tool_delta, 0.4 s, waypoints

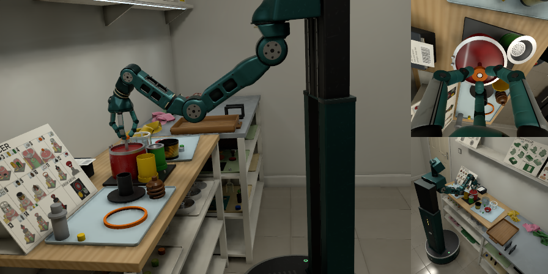R -347 367 1490, 0 100 0, 89 0 -45, 26, tips 0 -21 152, 19 11 152, -19 11 152. Base. Camera 1320, -2 26 96, 100 9 0

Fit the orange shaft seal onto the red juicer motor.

R500500520500500500485t500505498i492497497m509495496 B500500500
